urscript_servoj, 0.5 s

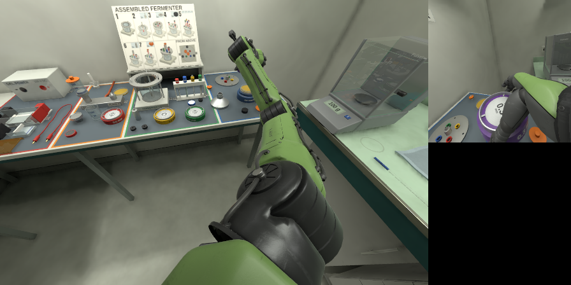R joints 39 64 72 -86 105, 474 -762 218, 52 -48 -71, -56 -82 14, 96, tips 8 -20 119, 21 116 118, 4 103 123, -14 99 121. Torso joints 625. Base. Camera 101 -60 517, 43 -50 -75, -76 -65 0
servoj([0.6750, 1.1162, 1.2558, -1.5004, 1.8388])
rq_move(0)
set_thumb([0.008, -0.020, 0.119])
set_index([0.021, 0.116, 0.118])
set_middle([0.004, 0.103, 0.123])
set_ring([-0.014, 0.099, 0.121])
set_torso([0.625])
set_base([0.000, 0.000, 0.0000])

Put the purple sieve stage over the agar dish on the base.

servoj([0.7306, 1.0859, 0.9094, -1.1193, 1.7602])
set_thumb([0.005, -0.010, 0.122])
set_middle([0.004, 0.097, 0.124])
set_ring([-0.013, 0.087, 0.121])
set_base([0.000, 0.000, -0.0001])
